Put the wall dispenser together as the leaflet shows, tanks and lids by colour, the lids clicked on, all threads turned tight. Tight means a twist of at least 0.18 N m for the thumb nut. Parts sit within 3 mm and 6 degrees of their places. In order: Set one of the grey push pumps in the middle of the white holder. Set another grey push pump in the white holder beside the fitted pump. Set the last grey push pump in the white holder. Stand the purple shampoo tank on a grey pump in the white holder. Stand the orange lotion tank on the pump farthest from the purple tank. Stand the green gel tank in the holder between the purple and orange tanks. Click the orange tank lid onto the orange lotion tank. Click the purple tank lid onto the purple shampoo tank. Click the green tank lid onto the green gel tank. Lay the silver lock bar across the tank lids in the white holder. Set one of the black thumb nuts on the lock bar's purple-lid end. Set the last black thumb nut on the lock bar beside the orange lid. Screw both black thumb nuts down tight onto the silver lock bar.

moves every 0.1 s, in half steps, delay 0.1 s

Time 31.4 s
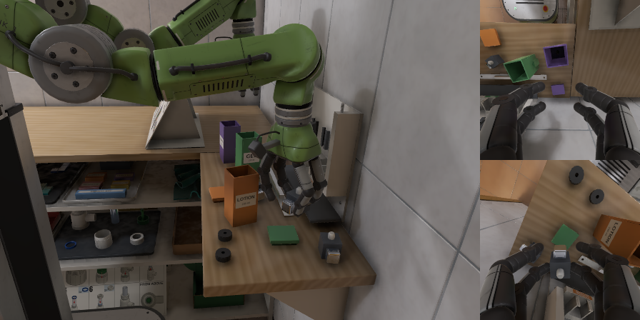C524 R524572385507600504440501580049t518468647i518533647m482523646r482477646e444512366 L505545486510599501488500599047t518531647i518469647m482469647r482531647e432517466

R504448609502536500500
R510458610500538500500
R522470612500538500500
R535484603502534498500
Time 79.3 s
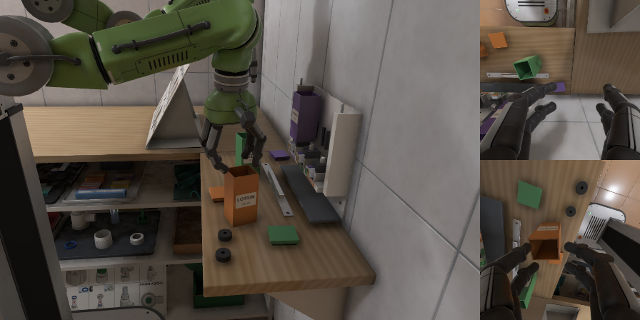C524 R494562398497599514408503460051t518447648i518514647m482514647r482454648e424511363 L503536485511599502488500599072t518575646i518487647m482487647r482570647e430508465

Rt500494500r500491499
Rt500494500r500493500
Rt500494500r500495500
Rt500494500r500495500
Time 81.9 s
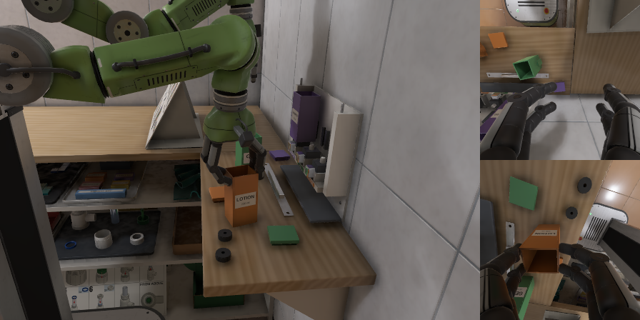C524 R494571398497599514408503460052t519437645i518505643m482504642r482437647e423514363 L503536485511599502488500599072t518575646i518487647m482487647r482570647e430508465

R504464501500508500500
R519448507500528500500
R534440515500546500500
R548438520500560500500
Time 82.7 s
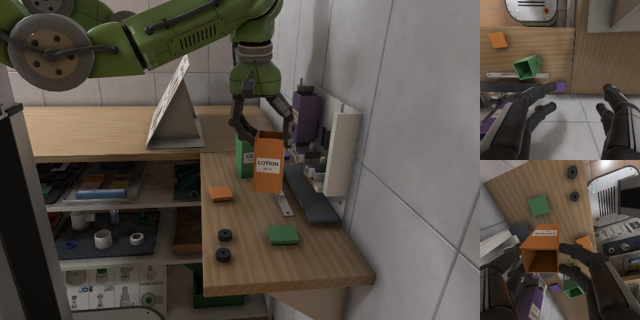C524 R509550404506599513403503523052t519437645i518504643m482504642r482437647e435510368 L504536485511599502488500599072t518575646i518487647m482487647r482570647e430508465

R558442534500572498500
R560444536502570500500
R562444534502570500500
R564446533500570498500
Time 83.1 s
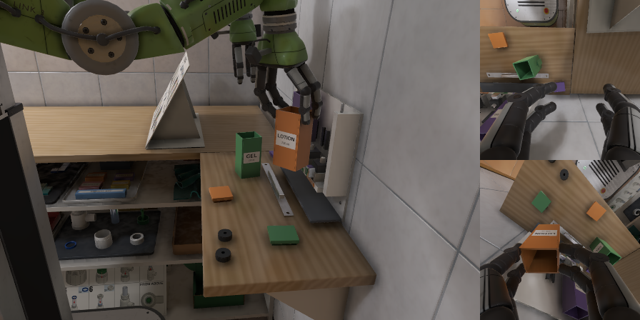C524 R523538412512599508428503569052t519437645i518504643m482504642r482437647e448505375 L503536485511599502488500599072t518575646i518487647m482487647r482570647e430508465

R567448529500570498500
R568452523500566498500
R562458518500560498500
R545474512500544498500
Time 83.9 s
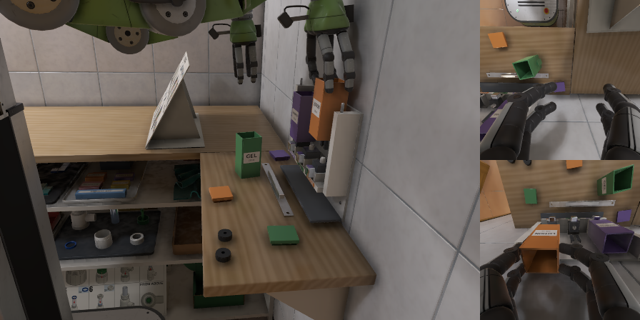C524 R543526419514599499488503599052t519437645i518505643m482504642r482437647e470493387 L504536485511599502488500599072t518575646i518487647m482487647r482570647e430508465

hold
hold
hold
R498500498
hold
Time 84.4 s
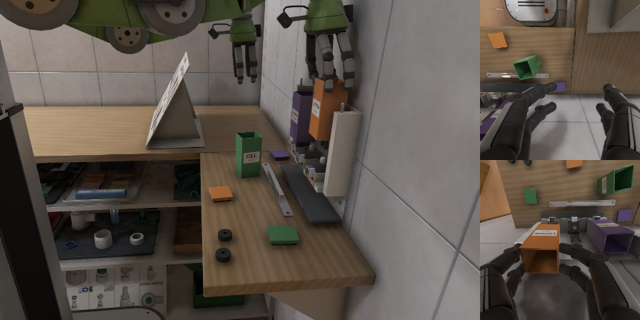C524 R543526419514599498488503599052t519437645i518505643m482504642r482437647e470493387 L503536485511599502488500599072t518575646i518487647m482487647r482570647e430508465

hold
hold
R498498498
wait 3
R497500496502498498500
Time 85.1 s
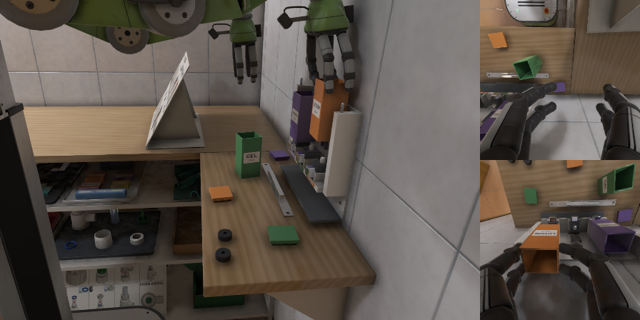C524 R543526419514599498488504599052t519437645i518505643m482504642r482437647e470493387 L503536485511599502488500599072t518575646i518487647m482487647r482570647e430508465

R497504496504494497500
R499508496
R498510498
R500506498
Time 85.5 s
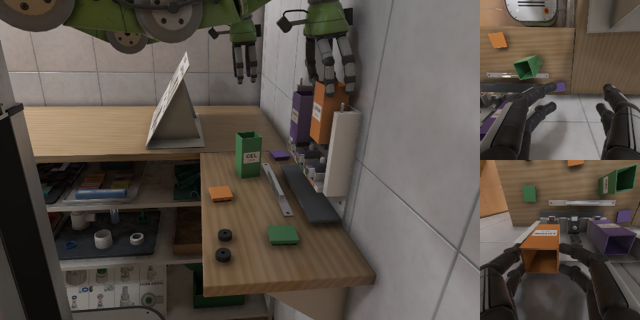C524 R543528418516599501485502599052t519437645i518505643m482504642r482437647e469495386 L503536485511599502488500599072t518575646i518487647m482487647r482570647e430508465

R500504500
R500502498
R500500498
R500500498
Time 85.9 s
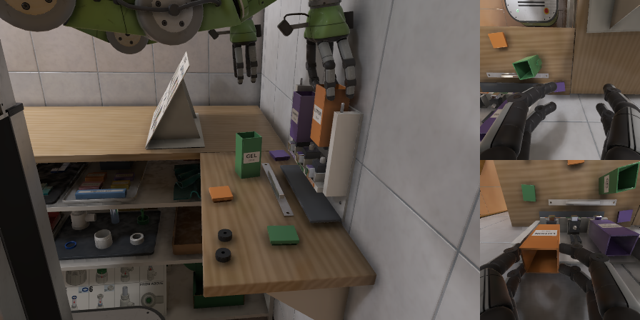C524 R544529418516599501485502599052t519437645i518505643m482504642r482437647e469496386 L504536485511599502488500599072t518575646i518487647m482487647r482570647e430508465

R498502498
R498506498
R498508498
hold
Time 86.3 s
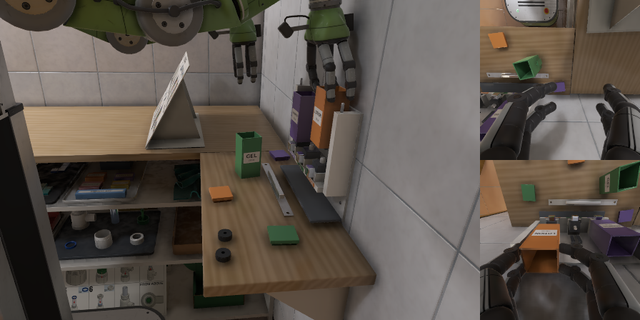C524 R544530418516599500486502599052t519437645i518504643m482504642r482437647e469496386 L503536485511599502488500599072t518575646i518487647m482487647r482570647e430508465

hold
hold
R496512499
R496526499
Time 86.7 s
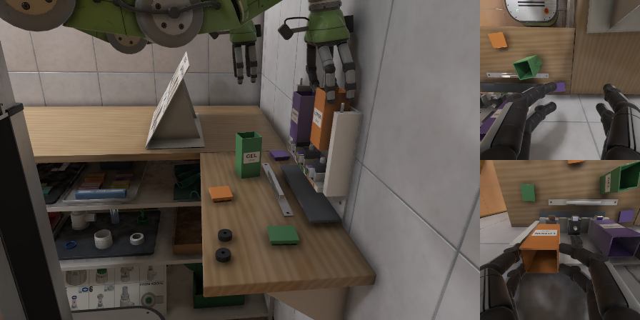C524 R544531418516599501486502599052t519437645i518504643m482504642r482437647e469496386 L503536485511599502488500599072t518575646i518487647m482487647r482570647e430508465

R496532497
R496532497
R496528497
R498522498
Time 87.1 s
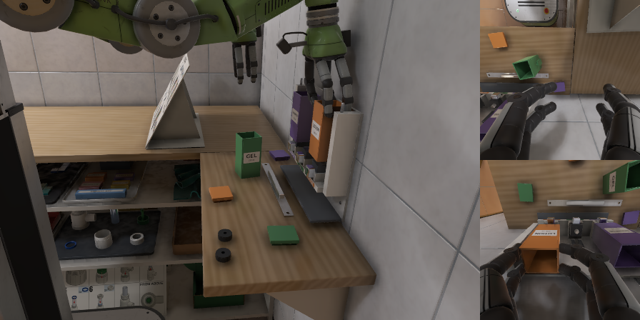C524 R544538418516599500486502599052t519437645i518505643m482504642r482437647e468500386 L503536485511599502488500599072t518575646i518487647m482487647r482570647e430508465

R498512500
hold
hold
hold
hold
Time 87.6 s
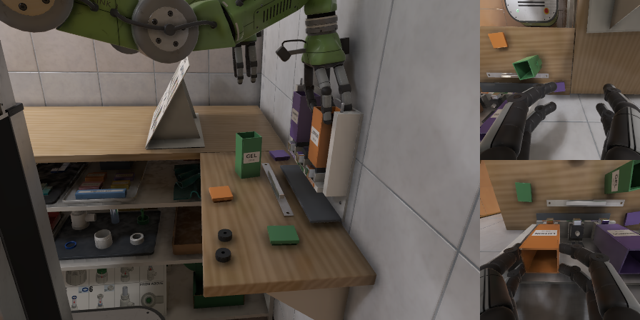C524 R544540418516599500486502599052t519437645i518504643m482504642r482437647e468502385 L503536485511599502488500599072t518575646i518487647m482487647r482570647e430508465

Rt500497501i500509503m500509503r500498500
Rt500496501i500511503m500511503r500496500
Ri500511504m500511504r500495500
Rt500494499i500509502m500509502r500497500
Rt500492498i500502500m500502500r500501500
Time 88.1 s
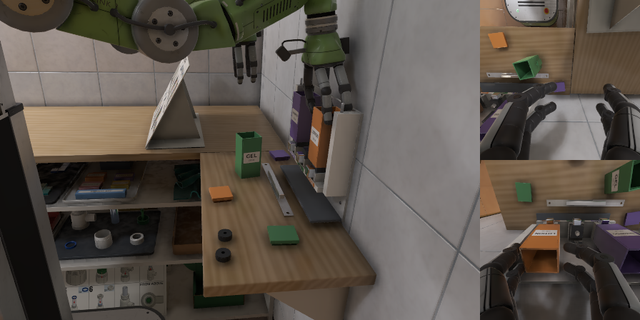C524 R544540418516599500486502599066t519433646i518514646m482514646r482432647e468502385 L503536485511599502488500599072t518575646i518487647m482487647r482570647e430508465

Rt500492498i500498499m500498499r500503500
Rt500494499
Rt500493499
Rt499493498i500498500
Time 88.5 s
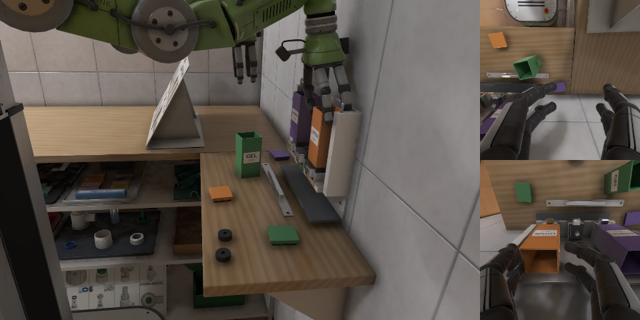C524 R543540419516599500486502599074t519424645i518514646m482513645r482435647e468502385 L503536485511599502488500599072t518575646i518487647m482487647r482570647e430508465

Rt499491496m500499500
Rt499492496
Rt499495497
R498496498t499500499
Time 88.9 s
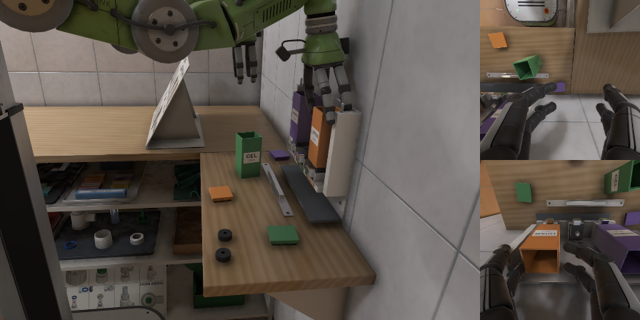C524 R544540419516599501486502599080t519417642i518513646m482513645r482435647e468502385 L503536485511599502488500599072t518575646i518487647m482487647r482570647e430508465

R496482499500498500500t499507501
R493466505500494500500t499512503e503476504 Le502502500
R478464525500478502500t500514504
R461470547500458502500t500511505
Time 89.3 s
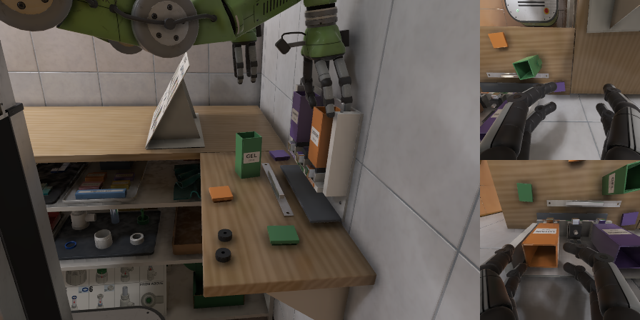C524 R543536419516599501483502598072t518425643i518513646m482512645r482435647e468500386 L504536485511599502488500599072t518575646i518487647m482487647r482570647e430508465

R444482561500444502500t501503503
R433490564500436502500t500498501m500500501
R426500555499434504500t500496499i500500501r500499500
R422508544499432504500
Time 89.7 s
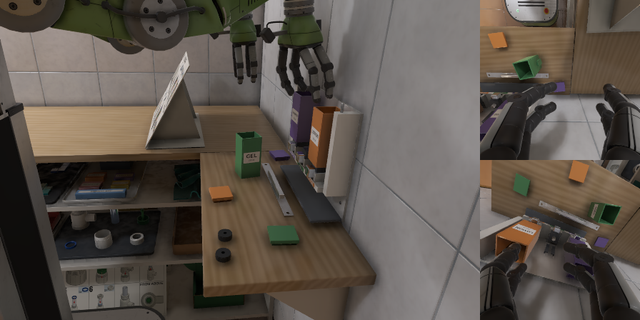C524 R531533433513599507444502583067t518430647i518513646m482513646r482435647e463498389 L503536485511599502488500599072t518575646i518487647m482487647r482570647e430508465

R421520530500430502500
R424534522500428502500
R436550526499428504500
R453558534498428502500
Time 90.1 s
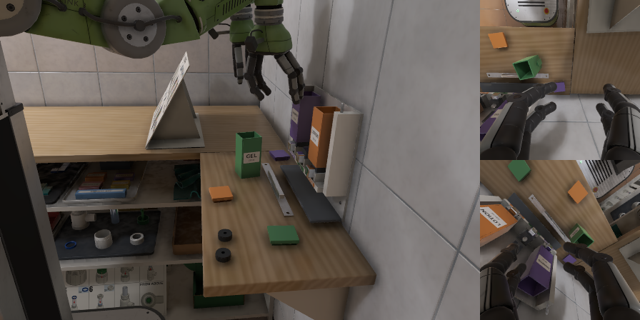C524 R513540441505599511407501537069t518428646i518513647m482513646r482434647e453502388 L503536485511599502488500599072t518575646i518487647m482487647r482570647e430508465

R466564544498428502500
R475566549500430502500
R481564550500434500500
R486558549500442500500
